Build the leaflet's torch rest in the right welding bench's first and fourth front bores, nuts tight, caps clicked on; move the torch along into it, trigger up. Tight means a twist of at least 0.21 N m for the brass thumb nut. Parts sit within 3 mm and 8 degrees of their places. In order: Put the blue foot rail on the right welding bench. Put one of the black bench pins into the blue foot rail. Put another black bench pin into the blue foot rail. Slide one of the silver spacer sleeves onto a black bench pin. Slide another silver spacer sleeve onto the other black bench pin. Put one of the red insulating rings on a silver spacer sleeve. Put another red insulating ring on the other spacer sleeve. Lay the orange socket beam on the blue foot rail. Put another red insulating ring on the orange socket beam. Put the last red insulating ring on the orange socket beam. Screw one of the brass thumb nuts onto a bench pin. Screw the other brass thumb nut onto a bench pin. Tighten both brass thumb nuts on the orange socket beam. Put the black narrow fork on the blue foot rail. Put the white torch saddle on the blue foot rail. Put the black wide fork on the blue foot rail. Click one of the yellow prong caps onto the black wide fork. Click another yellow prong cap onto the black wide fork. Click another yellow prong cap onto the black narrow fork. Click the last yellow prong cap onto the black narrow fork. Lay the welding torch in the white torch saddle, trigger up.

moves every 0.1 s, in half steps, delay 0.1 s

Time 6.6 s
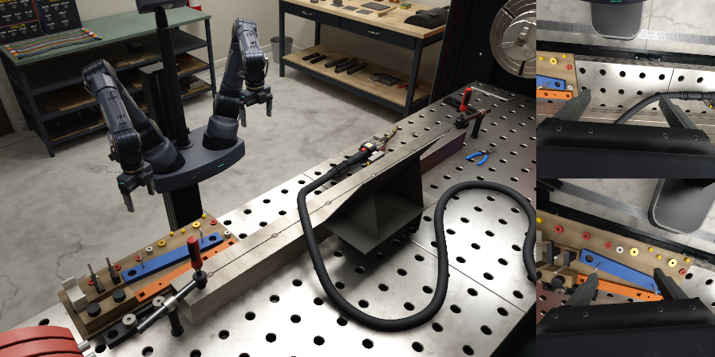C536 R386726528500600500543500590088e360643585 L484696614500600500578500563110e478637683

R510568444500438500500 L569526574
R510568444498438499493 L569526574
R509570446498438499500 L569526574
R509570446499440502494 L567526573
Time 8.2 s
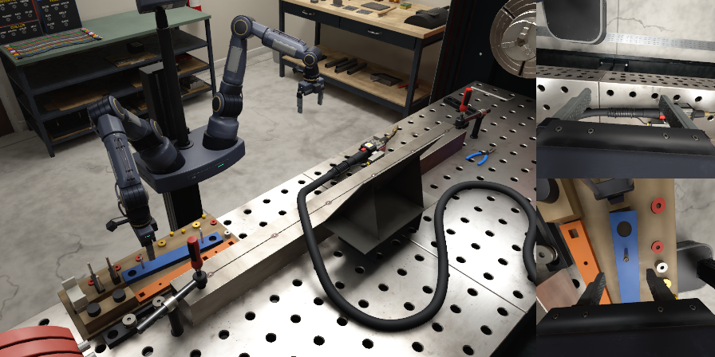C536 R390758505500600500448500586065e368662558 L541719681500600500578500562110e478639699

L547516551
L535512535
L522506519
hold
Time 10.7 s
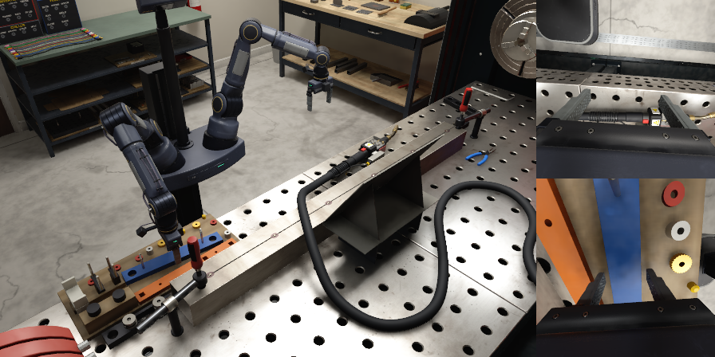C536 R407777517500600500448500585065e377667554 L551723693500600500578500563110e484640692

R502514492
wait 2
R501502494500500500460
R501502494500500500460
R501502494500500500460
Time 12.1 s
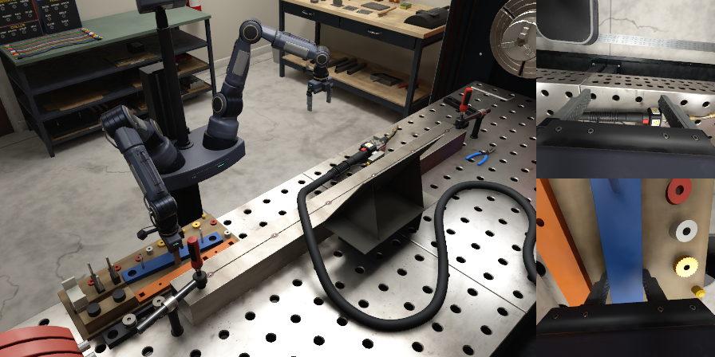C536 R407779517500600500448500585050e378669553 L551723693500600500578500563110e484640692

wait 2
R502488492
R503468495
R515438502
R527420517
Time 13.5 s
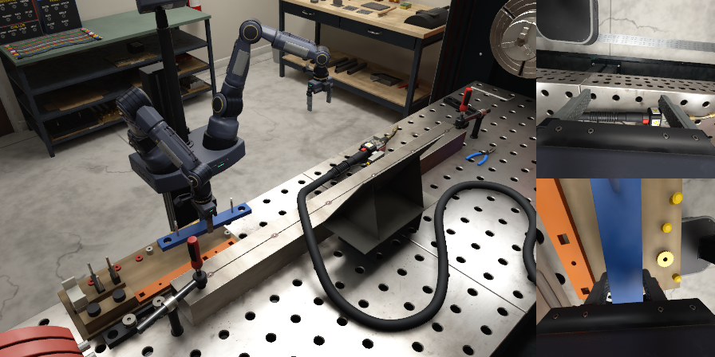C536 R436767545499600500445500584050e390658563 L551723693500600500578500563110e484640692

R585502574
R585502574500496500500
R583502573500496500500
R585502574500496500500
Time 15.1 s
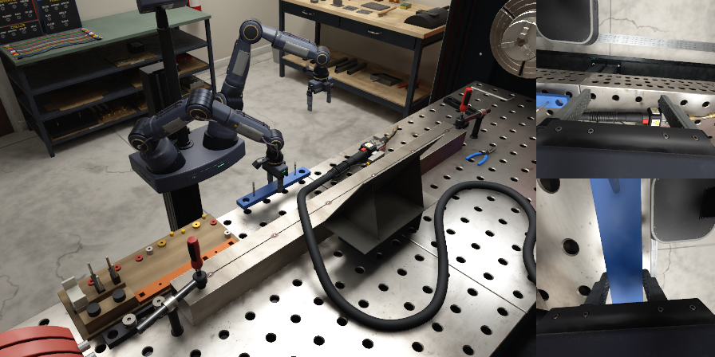C536 R498772606500600500437500578050e439674590 L551724693500600500578500563110e484640692

hold
hold
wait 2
R507496499
hold
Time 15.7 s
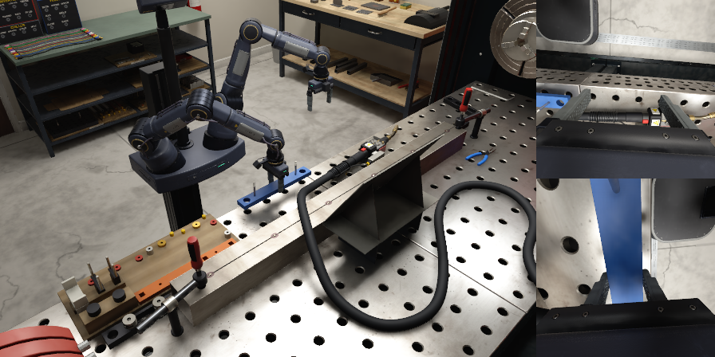C536 R499772606500600500437500578050e440674590 L551724693500600500578500563110e484640692

R506496501
hold
R505496498
hold
R506502497
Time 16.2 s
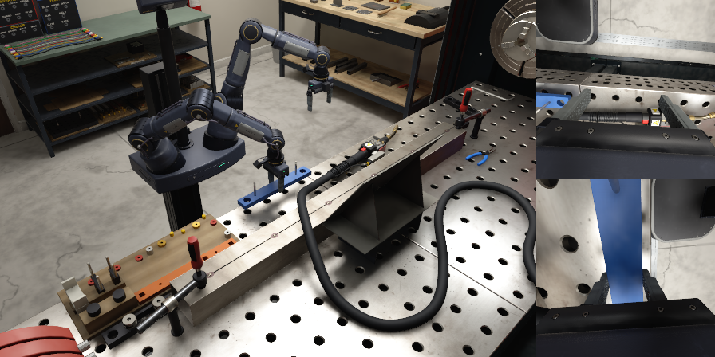C536 R499772607500600500437500578050e440674591 L551724693500600500578500563110e484640692

R505514498
R505528498
R505538496
R505536496
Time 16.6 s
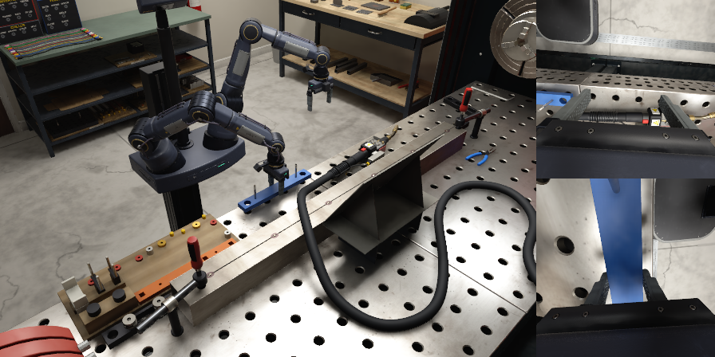C536 R499777607500600501437500578050e441676591 L551724693500600500578500563110e484640692

R506526497
R507520499500498500512
hold
hold
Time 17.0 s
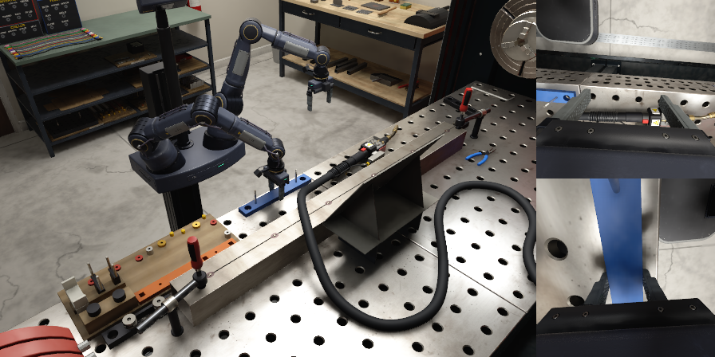C536 R499783606500600500437500578051e443680590 L551723693500600500578500563110e484640692

hold
R504506497
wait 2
R504490497
R498474495500502500500
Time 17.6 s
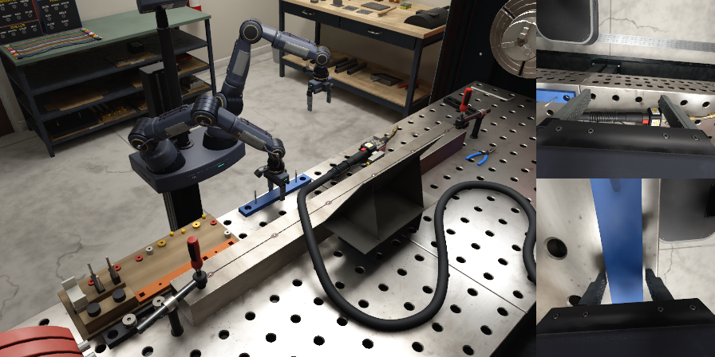C536 R499783606500600501437500578062e443680590 L551724693500600500578500563110e484640692

R479458479501508498500
R456452460501516498500
R438462443504522497500
R427478434505526496500
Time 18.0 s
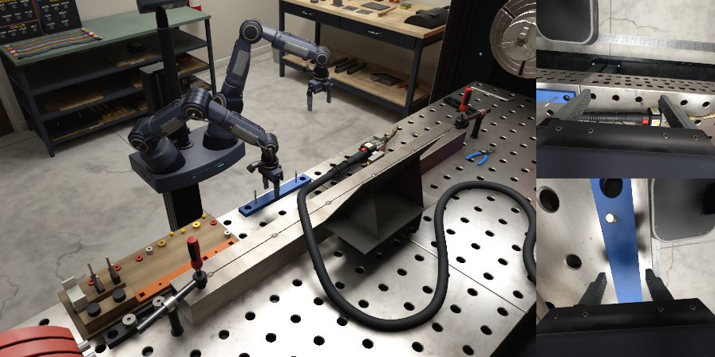C536 R492773601502600501444501583062e437672588 L551724693500600500578500563110e484640692

R420484429505528496500
R420484431503528495500
R420484429503528495500
R421484429503528495500
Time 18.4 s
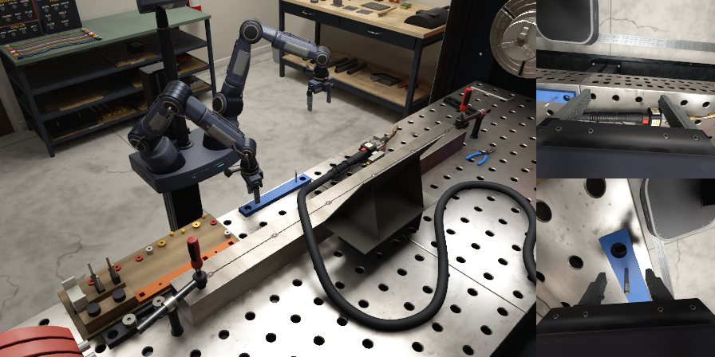C536 R474769586507600503462500593062e421661579 L551724693500600500578500563110e484640692

R421484429503528495500
R421484429501528494500
R422484425501528494500
R422484425501528494500
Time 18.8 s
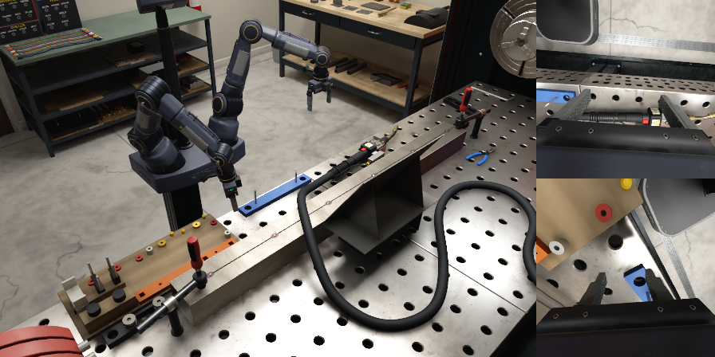C536 R456765571513599502483500599062e404654574 L551724693500600500578500563110e484640692

R422482423500528496500
R424482422500528496500
R425482417501528494500
R425484417499528493500
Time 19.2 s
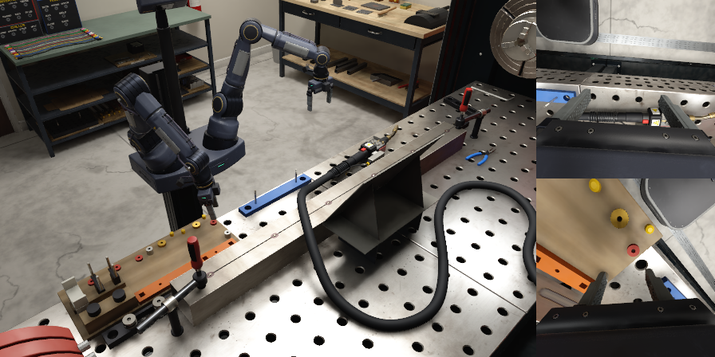C536 R438761556518598500504500600062e388650572 L551724693500600500578500563110e484640692

R426484416498528495500
R426482414498528495497
R429482413498528495500
R428484410498528495500
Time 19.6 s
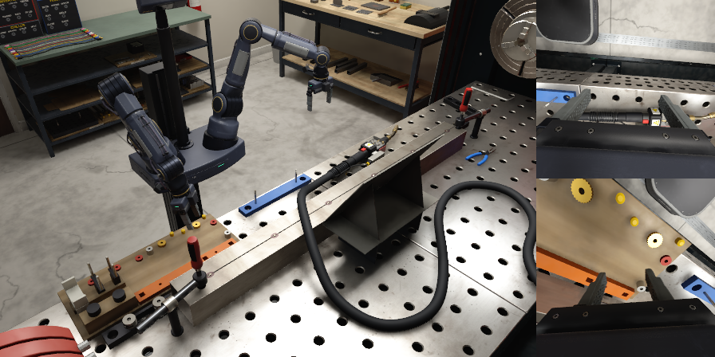C536 R422757538523597495525500597061e375649572 L551724693500600500578500563110e484640692

R431484410498528495500
R430484407497528494500
R433482406496528495500
R433482406496528495500
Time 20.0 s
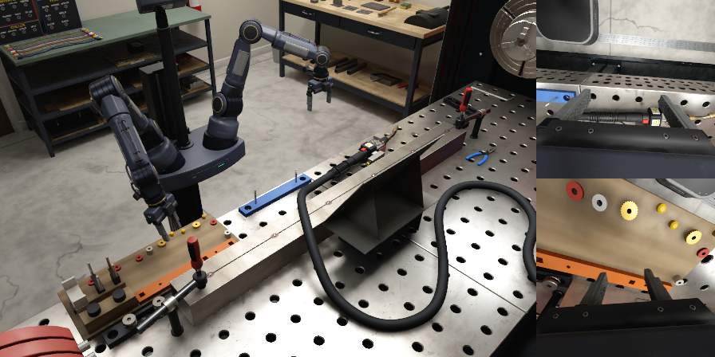C536 R407754520525596488545499589059e368650571 L551723693500600500578500563110e484640692

R434484404497528494497
R434486404497526494500
R436484401496526495500
R434484400496528495496
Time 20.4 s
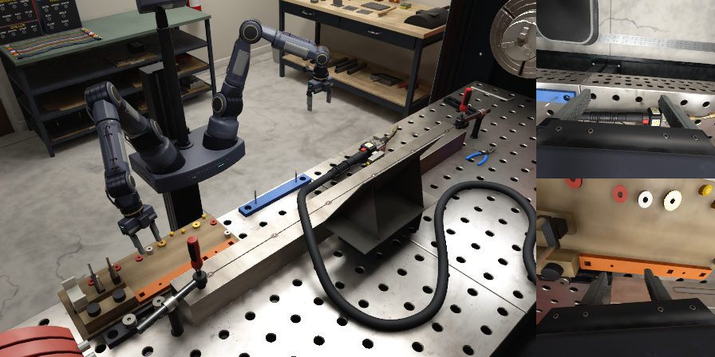C536 R392750500526594480562499578058e364654567 L551723693500600500578500563110e484640692

R436484401496528495500
R434484400493528496500
R436484401493528496500
R434484400494528494497
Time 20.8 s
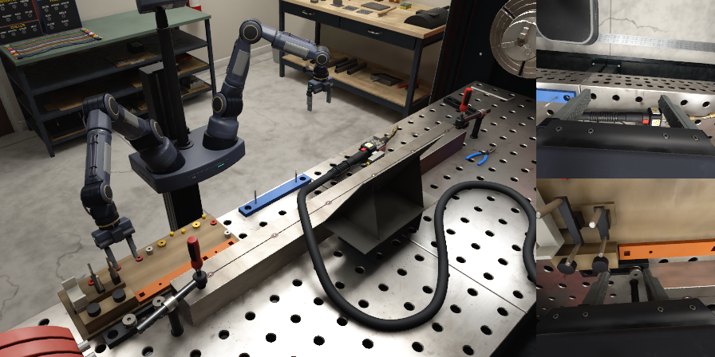C536 R378746480524593471577500564055e363660561 L551723693500600500578500563110e484640692

R434486400496528495500
R434488400495528497500
R438508406494524499500
R447530418494520499500
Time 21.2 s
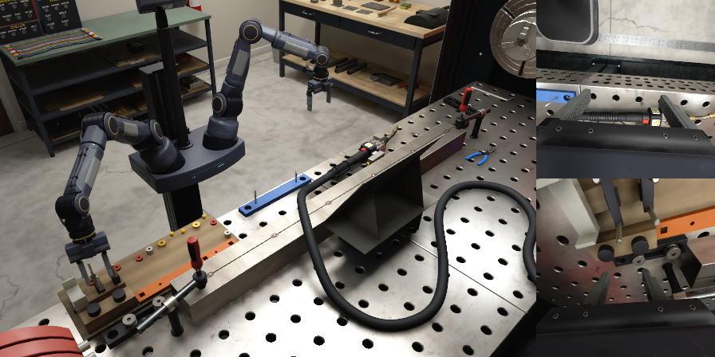C536 R365743461520591463588500547052e362671551 L551723693500600500578500563110e484640692

R468542446495512497500
R488536473
R496522486
hold
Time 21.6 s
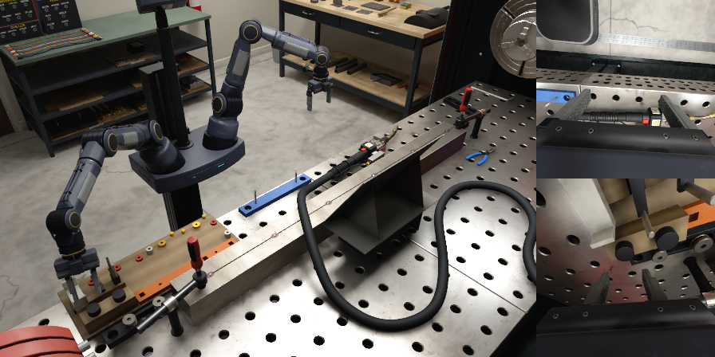C536 R359750453518590460591500541052e361683545 L551723693500600500578500563110e484640692

hold
hold
R498512487
R500524484
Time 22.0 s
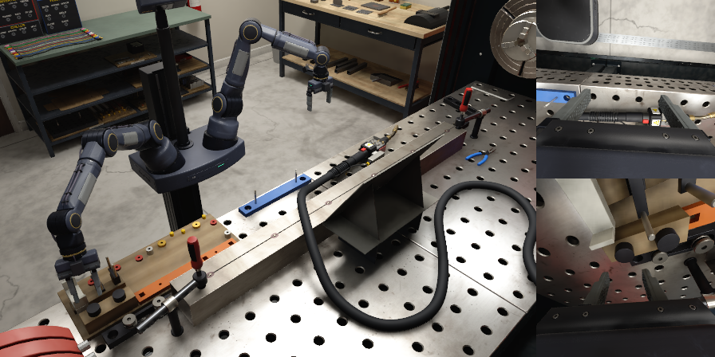C536 R359751453518590459591500541052e361683545 L551723693500600500578500563110e484640692

R501540482502502501500
R502550480
R500554484
R496544486
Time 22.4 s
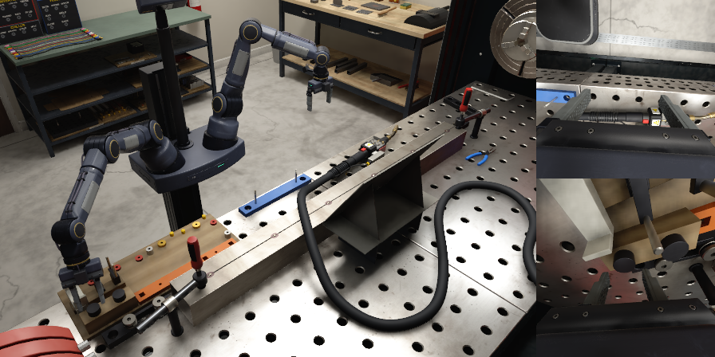C536 R360759451517590460592500540052e362688543 L551723693500600500578500563110e484640692

R497534489
R497524489
R497514489
hold
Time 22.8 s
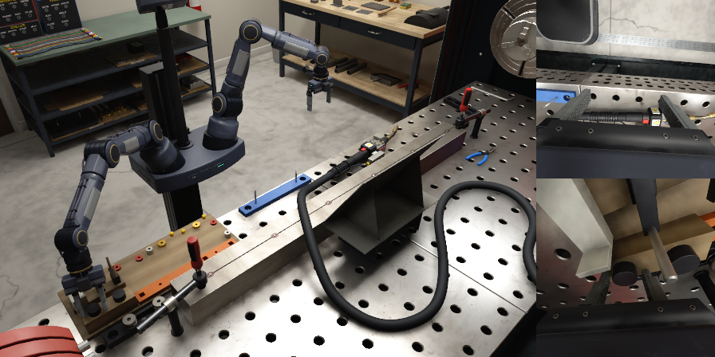C536 R360765451517590460592500540052e362691542 L551723693500600500578500563110e484640692

R497504489500500500460
R496504491500500500460
R496504491500500500460
R495504488500500500460
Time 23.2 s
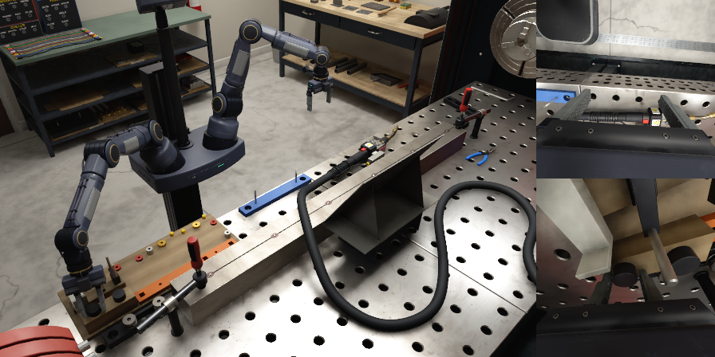C536 R360765451517590460592500540038e362691542 L551723693500600500578500563110e484640692

R497504489500500500490
R497504489500502500490
R497504489500502500490
hold
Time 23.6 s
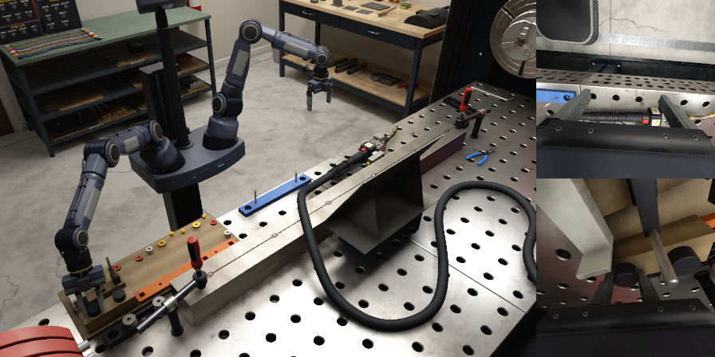C536 R360765451517590459592500540037e362691542 L551723693500600500578500563110e484640692

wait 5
R495504488
R495506488
hold
hold
R495490488
R495472488
R497440489
R499422490
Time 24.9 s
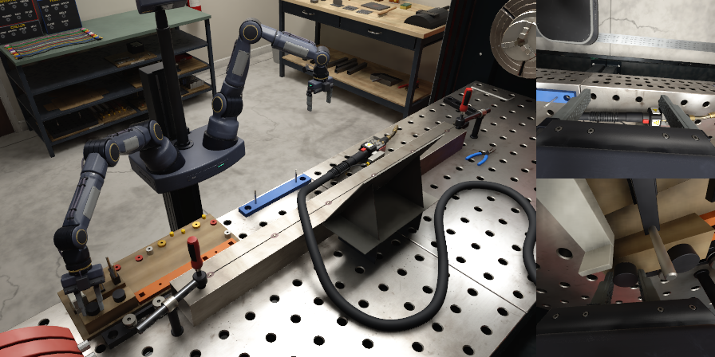C536 R360763451517590459592500540037e362690542 L551723693500600500578500563110e484640692

R507412499500496500500
R520424513501494498500e482390561
R547450539501488498500e485378574
R566480562502482501500
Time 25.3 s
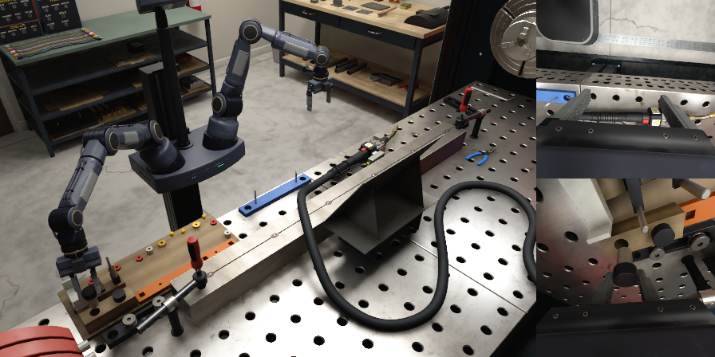C536 R362746454518590460591500542037e363680546 L551723693500600500578500563110e484640692

R578496575502480501500
R578500575502480501500
R578500575503480499500
R578500575503480499500
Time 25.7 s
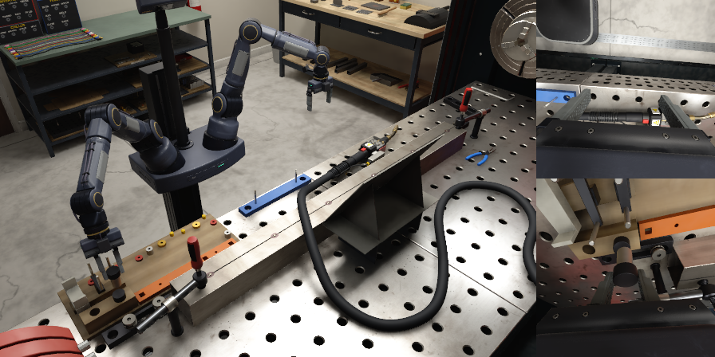C536 R378743470523590463584501554037e366665556 L551723693500600500578500563110e484640692

R576500574501480498500
R578500575500478500500
R577500576502478501500
R574500573503480499500
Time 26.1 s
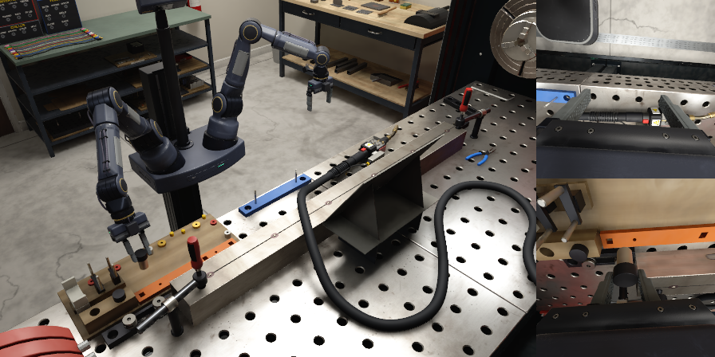C536 R395743487529590467574501567037e367655565 L551723693500600500578500563110e484640692

R576500574501480498500
R578498575500480500500
R578498575502480501500
R577500576503480499500
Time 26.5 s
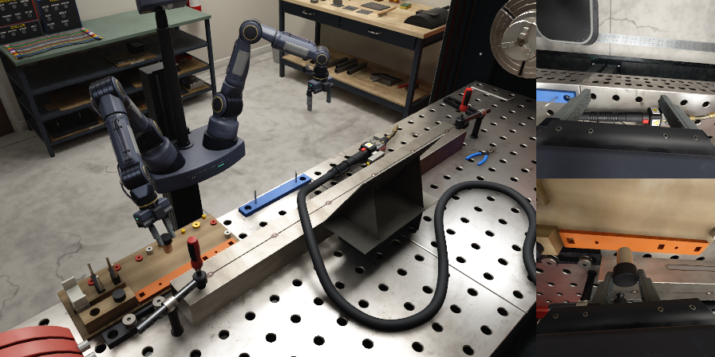C536 R411743504534590472564501577037e369650571 L551723693500600500578500563110e484640692

R576498574501480498500
R576498574500480500500
R579498576500480500500
R576500574502480501500
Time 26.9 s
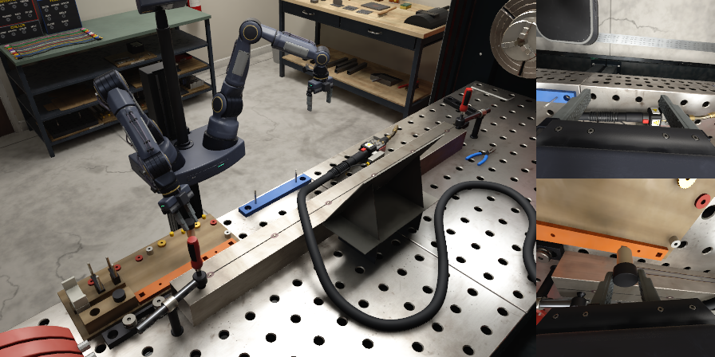C536 R428743522538590477551500586037e372647575 L551723693500600500578500563110e484640692

R577498576502480501500
R578498575500480500500
R576498574501480498500
R578498575501478498500
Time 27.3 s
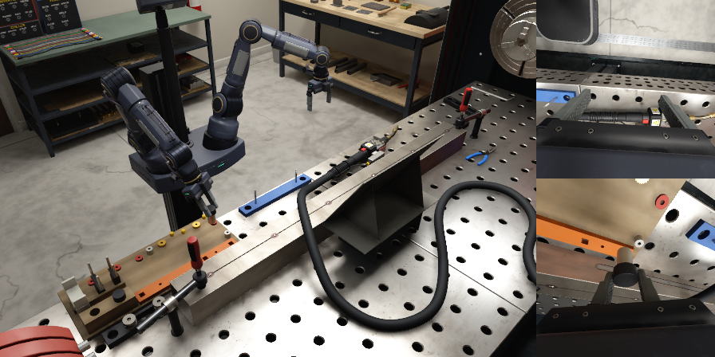C536 R444743539540590483538500593037e377646578 L551723693500600500578500563110e484640692

R577496572500480500500
R578498575500480500500
R578498575500480500500
R578498577500480500500
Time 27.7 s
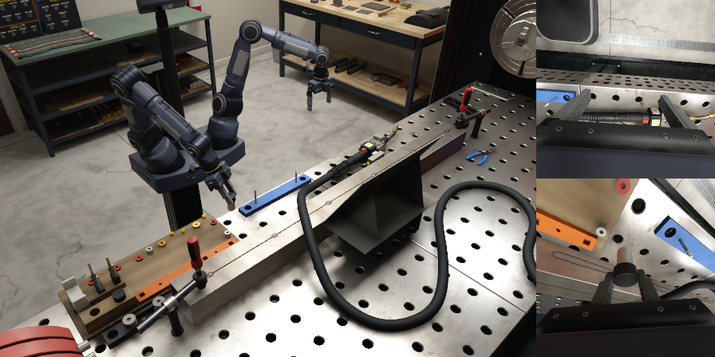C536 R460744557543590490523500597037e386646579 L551723693500600500578500563110e484640692

R578496577500480500500
R577496576500480500500
R578496575500478500500
R578498575500480500500
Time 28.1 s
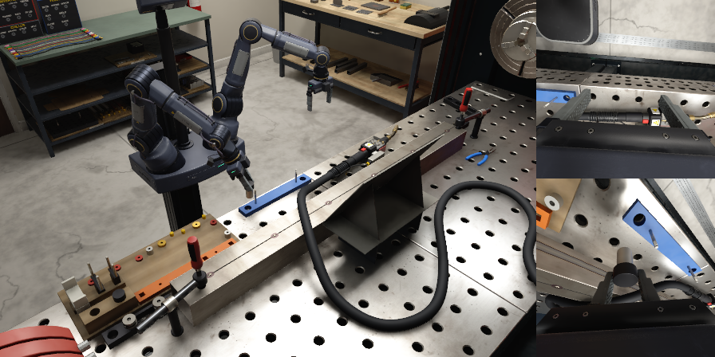C536 R477743575543590497508500600037e397647582 L551723693500600500578500563110e484640692

R578498577500480500500
R579498580500478500500
R577498576500480500500
R580498578500480500500
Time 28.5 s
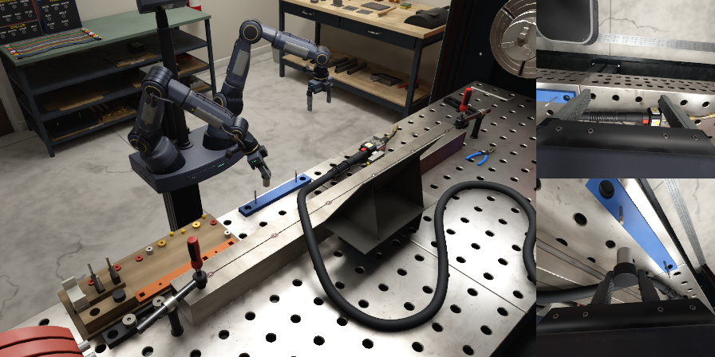C536 R493743592543590504493499600037e409650585 L551723693500600500578500563110e484640692

R578498577498480499500
R577500576498480499500
R578500577501478498500
R577500576501480498500
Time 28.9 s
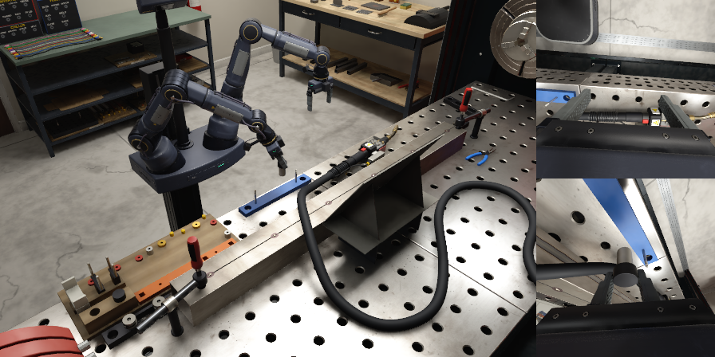C536 R509743609542590510478500597037e423656590 L551724693500600500578500563110e484640692

R577508576500480500500
R573522575500480500500
R554550551500486500500
R535572531499492497500
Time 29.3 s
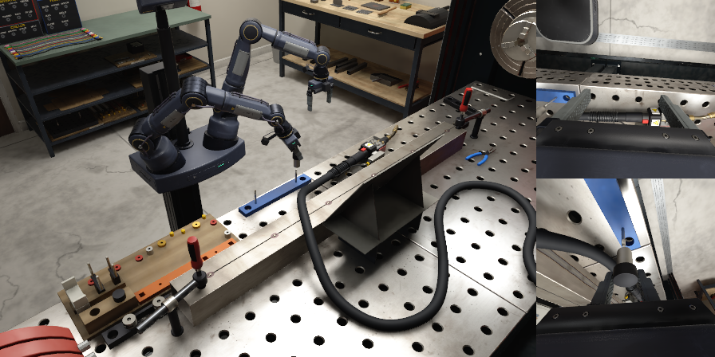C536 R525746626540590517463499593037e436666596 L551724693500600500578500563110e484640692

R518566512
R508542502
R505520496
hold
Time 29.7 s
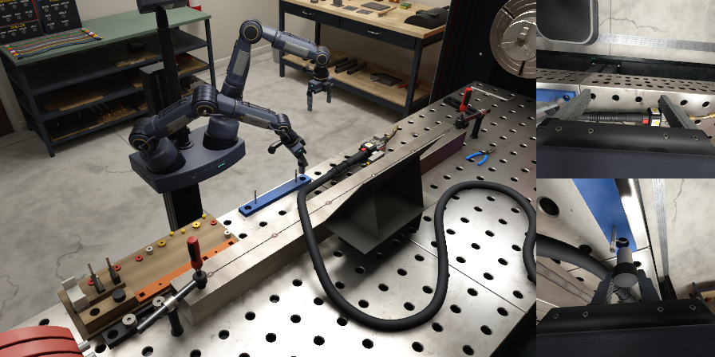C536 R529759631541590518460500592037e443674598 L551724693500600500578500563110e484640692

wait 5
R505498498
hold
R505498498
hold
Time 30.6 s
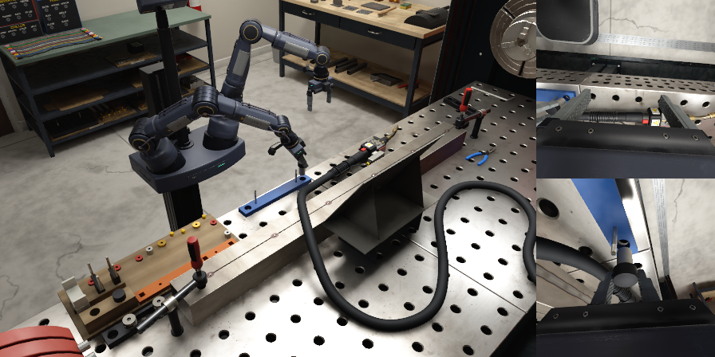C536 R529759631541590518460500592037e443675598 L551724693500600500578500563110e484640692

hold
R508512498
R509524496
R508530498
R506524497
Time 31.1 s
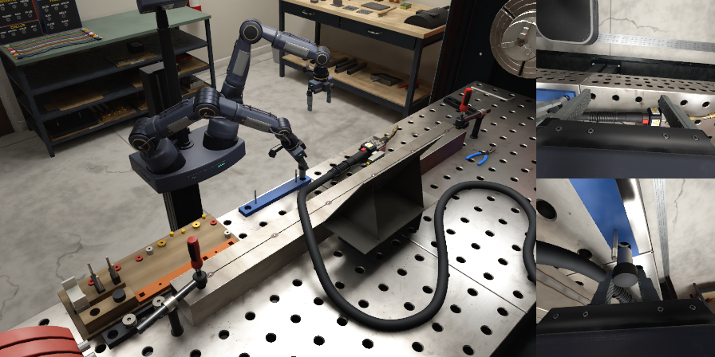C536 R530763630540590518460500592037e444676598 L551724693500600500578500563110e484640692

R505524498
R503522499
R502526501
R502528501
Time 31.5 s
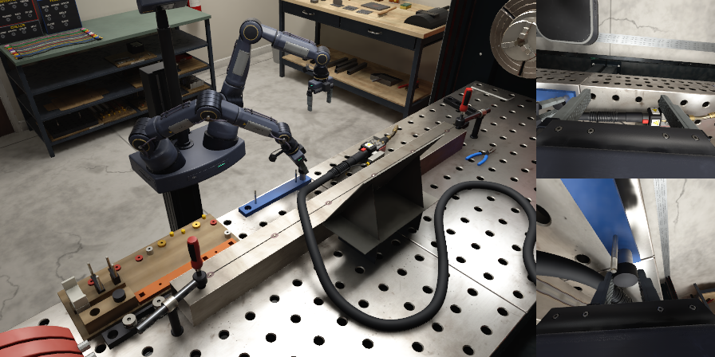C536 R530768630541589518460500592037e445679598 L551724693500600500578500563110e484640692

R502530501
R502532501
R500540500
R500548500
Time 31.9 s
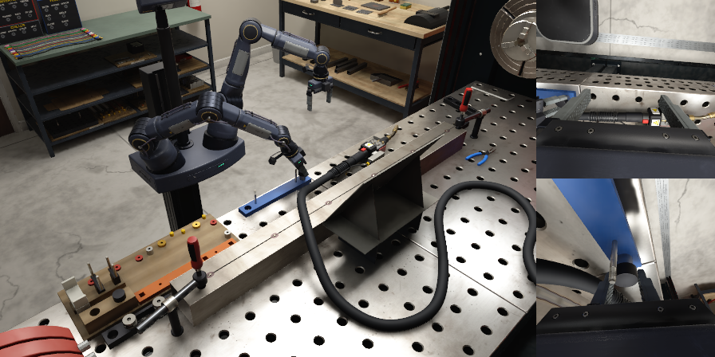C536 R530771631542589517460501592037e447681598 L551723693500600500578500563110e484640692

R501550498502500505500
hold
hold
hold
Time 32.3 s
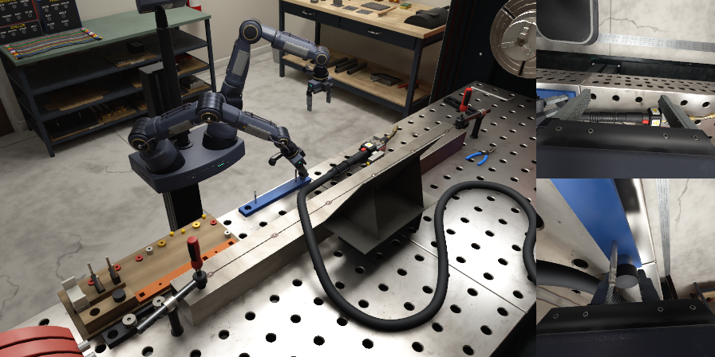C536 R530771631543588518460501592037e447681598 L551724693500600500578500563110e484640692

R499532497
R499518497
R499498497
R502476496
R505454498
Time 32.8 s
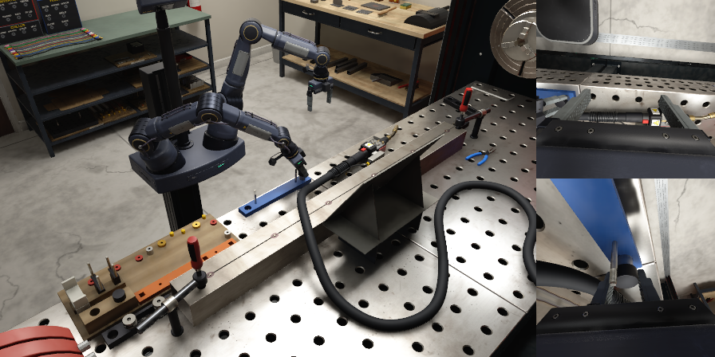C536 R530771630542589518460500592037e446681598 L551724693500600500578500563110e484640692

R505446498
R505458498
R506468497
R505482498
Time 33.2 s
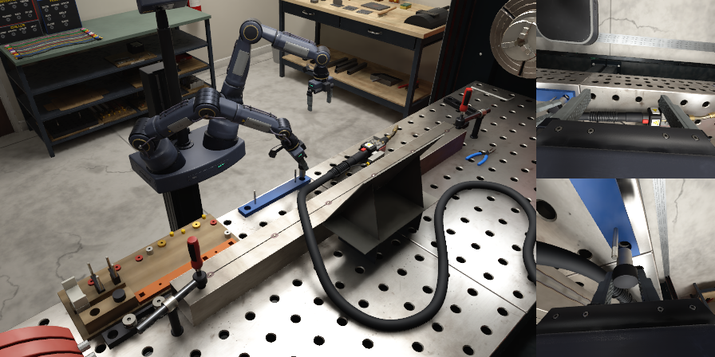C536 R530762630540590518460500592037e444676598 L551723693500600500578500563110e484640692

hold
hold
hold
R505514498
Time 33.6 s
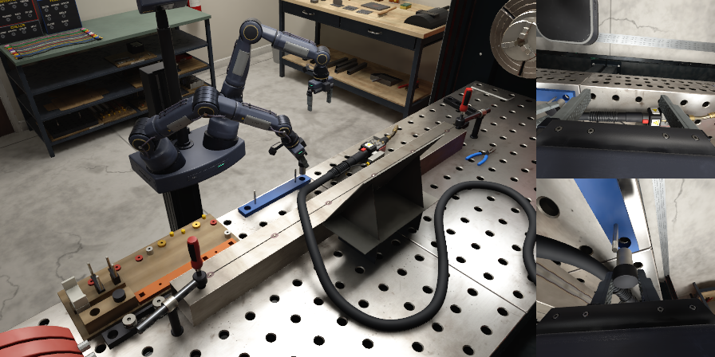C536 R530759630540590518460500592037e443675598 L551723693500600500578500563110e484640692

R507528499
R507534499
R505532498
R504528500
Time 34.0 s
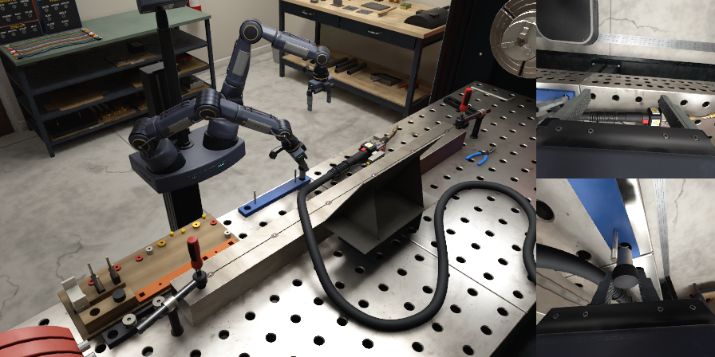C536 R530765631540590518460500592037e445678598 L551724693500600500578500563110e484640692

R504524500
R505528503
R505540503
R505556503
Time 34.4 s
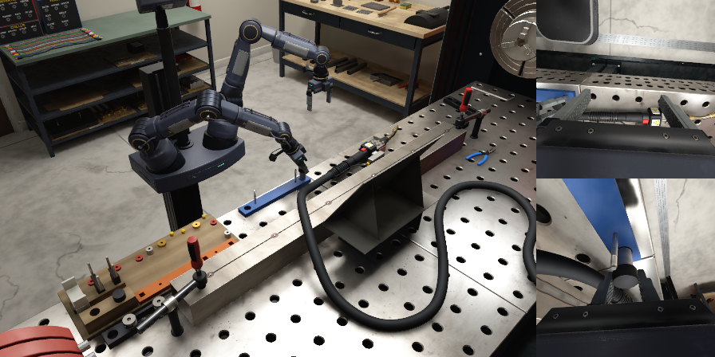C536 R530767630541589517460500592037e446679598 L551723693500600500578500563110e484640692

R505566503
R502540501
R502550501
R502552501
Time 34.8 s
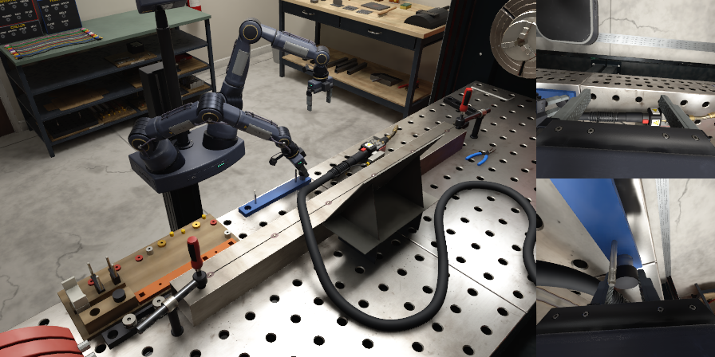C536 R531772631542589517460501592037e447682599 L551723693500600500578500563110e484640692

hold
hold
R500536500
R498522499
R498502499
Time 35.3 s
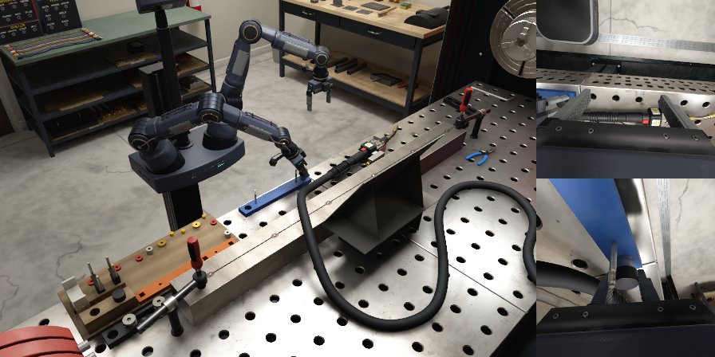C536 R531772631543589518460501592037e447682598 L551724693500600500578500563110e485640692

R498480499
R501458498
R504448497
R504458497
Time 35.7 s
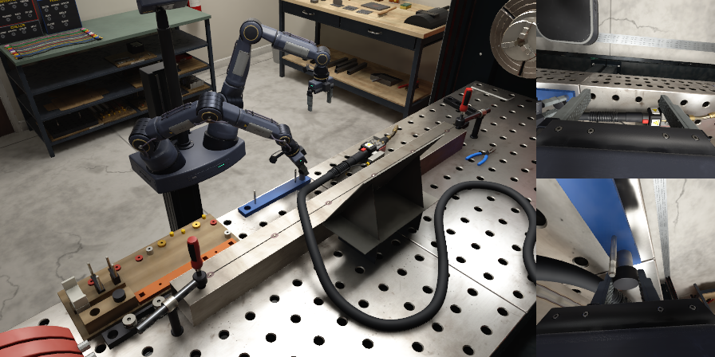C536 R530768631541590518460500592037e446680598 L551724693500600500578500563110e484640692

R505466498
R505480498
hold
hold
